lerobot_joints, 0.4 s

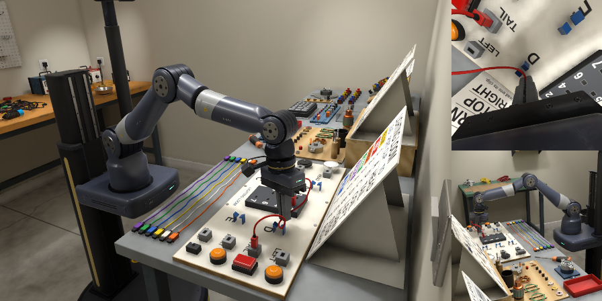R joints 9 58 40 -2 76 -70, 695 -110 52, 9 -5 -99, -87 48 -10, 2. Torso joints 440. Base. Camera 924 -781 511, -46 81 -37, 88 48 -6
{"j1.pos": 9.2, "j2.pos": 58.1, "j3.pos": 40.1, "j4.pos": -2.1, "j5.pos": 76.2, "j6.pos": -69.8, "grip.pos": 2, "t1.pos": 439.6, "forward.pos": 0.0, "left.pos": 0.0, "turn_left.pos": 0.0}

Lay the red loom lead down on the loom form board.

{"j1.pos": 8.9, "j2.pos": 58.9, "j3.pos": 41.5, "j4.pos": -2.1, "j5.pos": 74.1, "j6.pos": -69.5, "grip.pos": 0, "t1.pos": 439.6, "forward.pos": 0.0, "left.pos": -0.1, "turn_left.pos": 0.0}
